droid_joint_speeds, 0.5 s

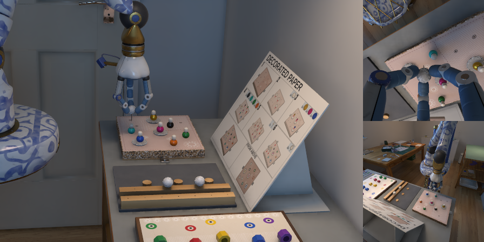R joints -58 30 -40 117 28 43 -32, 424 167 892, 0 -1 -100, 84 54 -1, 19, tips 0 -17 146, 15 9 146, -15 9 146. Torso joints 522. Base. Camera 254 -1365 1474, 18 91 -37, 98 -18 5

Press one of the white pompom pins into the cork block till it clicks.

[-0.20, 0.28, 0.09, -0.47, 0.06, 0.20, 0.41, 0.97, 0.000, 0.000, 0.000, 0.000, 0.000, 0.000, 0.000, 0.000, 0.000, 0.000, 0.000, 0.000, 0.000]
